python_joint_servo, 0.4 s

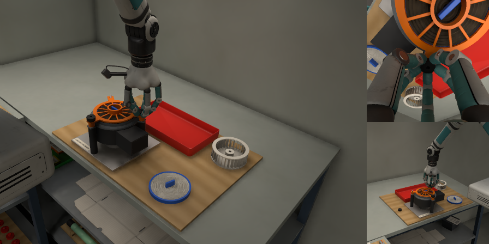R joints -8 40 105 0 35 21, 577 74 151, 0 0 -100, 98 -22 0, 19, tips 0 -17 146, 17 -5 146, 11 15 146, -11 14 146, -17 -6 146. Torso joints 849. Base. Camera -58 -485 652, 71 46 -53, 58 -81 7
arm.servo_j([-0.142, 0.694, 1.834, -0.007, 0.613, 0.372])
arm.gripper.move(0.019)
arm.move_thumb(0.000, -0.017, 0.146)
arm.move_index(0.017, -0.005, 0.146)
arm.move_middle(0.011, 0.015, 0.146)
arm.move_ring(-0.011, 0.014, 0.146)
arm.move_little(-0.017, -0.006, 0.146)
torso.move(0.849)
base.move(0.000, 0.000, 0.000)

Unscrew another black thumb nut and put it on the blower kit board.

arm.servo_j([-0.142, 0.693, 1.832, -0.009, 0.615, -0.493])
arm.gripper.move(0.004)
arm.move_thumb(0.000, -0.007, 0.141)
arm.move_index(0.000, -0.002, 0.137)
arm.move_middle(0.002, 0.003, 0.138)
arm.move_ring(0.000, 0.002, 0.137)
arm.move_little(-0.003, 0.001, 0.138)
